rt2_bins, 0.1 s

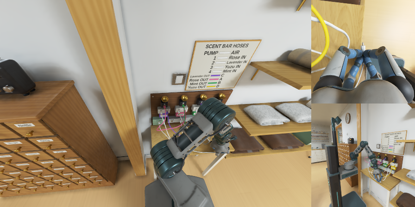R 325 -341 42, 2 -32 -95, -76 61 -23, 7, tips 0 -16 156, 14 0 156, 0 10 158, -10 0 158. Base. Camera 24 153 810, 75 -8 -66, -11 -99 0

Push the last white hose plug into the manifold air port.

0 123 132 134 126 127 133 255 128 129 127 126 128 126 128 127 126 129 128 126 128 128 128
